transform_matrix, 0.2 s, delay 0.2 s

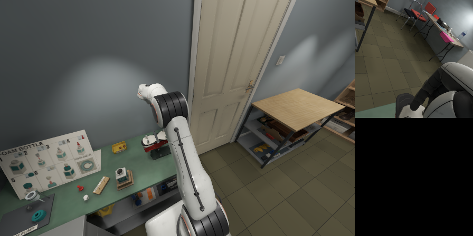R 599 -141 218, -5 -4 -100, -77 -64 6, 21, tips 22 37 177, 22 97 178, 9 62 105, -14 57 94, -31 55 85. Base. Camera 18 117 835, 67 -36 -65, -47 -88 0
matrix: 0.642 -0.765 -0.046 0.599 -0.767 -0.641 -0.036 -0.141 -0.002 0.058 -0.998 0.218; gripper: 0.021; thumb: 0.022 0.037 0.177; index: 0.022 0.097 0.178; middle: 0.009 0.062 0.105; ring: -0.014 0.057 0.094; little: -0.031 0.055 0.085
base: 0.000 0.000 0.000

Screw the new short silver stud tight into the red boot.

matrix: 0.983 -0.185 -0.010 0.600 -0.185 -0.981 -0.063 -0.142 0.002 0.064 -0.998 0.216; gripper: 0.018; thumb: 0.022 0.040 0.177; index: 0.022 0.093 0.178; middle: 0.009 0.062 0.106; ring: -0.014 0.057 0.093; little: -0.030 0.055 0.085
